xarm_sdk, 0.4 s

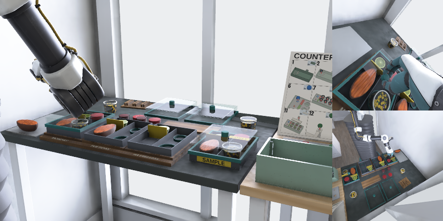R 446 -490 90, -1 -1 -100, 65 -76 0, 13, tips 14 33 124, 24 62 125, 5 61 124, -10 43 56, -22 42 51. Base. Camera -744 -79 439, 81 -52 -28, -55 -84 -2
arm.set_servo_cartesian([445.6, -490.4, 90.5, 179.8, 0.9, 40.7])
arm.set_gripper_position(119)
arm.move_thumb(13.9, 33.2, 123.9)
arm.move_index(23.8, 62.3, 125.2)
arm.move_middle(5.5, 61.0, 123.8)
arm.move_ring(-10.2, 42.7, 56.1)
arm.move_little(-21.9, 41.6, 51.1)
base.move(0.0, 0.0, 0.0)

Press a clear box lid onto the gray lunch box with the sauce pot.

arm.set_servo_cartesian([445.3, -490.0, 85.7, 180.9, -1.5, 40.9])
arm.set_gripper_position(0)
arm.move_thumb(16.1, 48.0, 118.9)
arm.move_index(22.1, 53.8, 123.0)
arm.move_middle(5.4, 55.3, 121.2)
arm.move_ring(-10.6, 42.2, 55.9)
arm.move_little(-21.4, 41.6, 51.0)
